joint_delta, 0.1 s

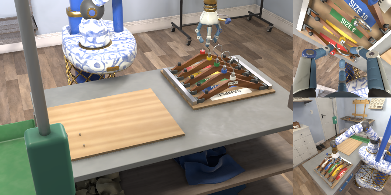R joints -76 40 -19 82 14 61 138, 298 479 178, 0 0 -100, 10 -99 0, 47, tips 0 -34 147, 23 19 146, -27 16 147. Torso joints 480. Base. Camera 1873 -360 921, -82 28 -51, 33 94 -2

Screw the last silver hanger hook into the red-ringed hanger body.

R513486518495481513421501t500501500i505497501m500500500 B500500500
